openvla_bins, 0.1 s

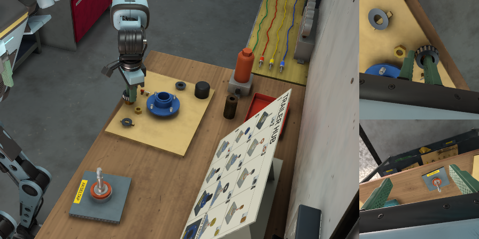R -414 -50 957, -7 71 70, 36 -63 68, 110. L -156 -78 1407, -7 71 70, -41 -66 63, 19. Base. Camera 992, 7 -71 -70

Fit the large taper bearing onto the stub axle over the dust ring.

128 128 128 128 128 128 255 129 124 125 128 128 128 102 128 128 128
